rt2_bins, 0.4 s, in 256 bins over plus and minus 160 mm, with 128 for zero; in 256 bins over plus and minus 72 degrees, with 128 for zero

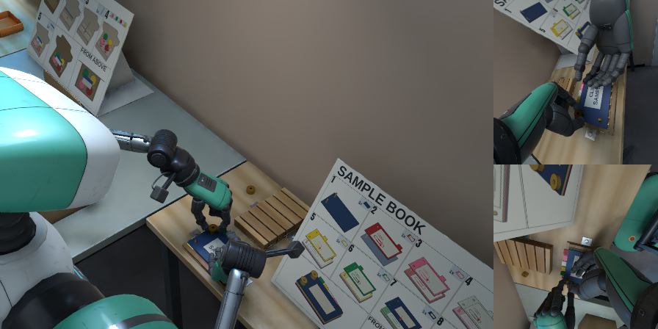R 478 55 64, 48 84 -26, -12 -23 -97, 16, tips 15 31 125, 21 63 125, 4 62 125, -12 63 121, -28 65 110. L 493 129 40, 0 0 -100, -61 79 0, 8, tips 15 -31 124, 16 -63 125, 7 -45 64, -9 -41 57, -22 -41 52. Base. Camera -54 -510 1000, 52 52 -68, 73 -68 4

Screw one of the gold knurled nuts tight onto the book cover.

0 128 128 128 128 128 128 206 128 128 128 128 128 128 128 128 128 128 128 128 128 128 128 129 128 128 128 128 200 225 129 131 128 128 126 128 128 128 128 128 128 128 128 128 128 128 128 128
